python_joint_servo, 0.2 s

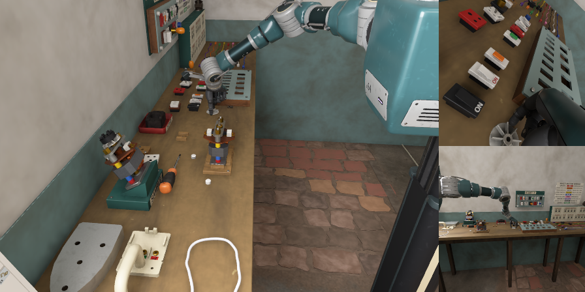R joints 82 63 -122 65 -119 61 -66, 502 -596 815, 0 0 -100, -2 -100 0, 28, tips 16 18 125, 15 76 126, 6 44 74, -10 40 66, -21 39 60. Torso joints 735. Base. Camera 344 642 1375, 9 -86 -51, -99 -10 0
arm.servo_j([1.425, 1.099, -2.122, 1.135, -2.075, 1.062, -1.152])
arm.gripper.move(0.028)
arm.move_thumb(0.016, 0.018, 0.125)
arm.move_index(0.015, 0.076, 0.126)
arm.move_middle(0.006, 0.044, 0.074)
arm.move_ring(-0.010, 0.040, 0.066)
arm.move_little(-0.021, 0.039, 0.060)
torso.move(0.735)
base.move(0.000, 0.000, 0.000)

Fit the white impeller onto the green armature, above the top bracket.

arm.servo_j([1.423, 1.097, -2.122, 1.135, -2.074, 1.060, -1.151])
arm.gripper.move(0.020)
arm.move_thumb(0.016, 0.024, 0.124)
arm.move_index(0.015, 0.068, 0.126)
arm.move_middle(0.006, 0.045, 0.074)
arm.move_ring(-0.010, 0.041, 0.065)
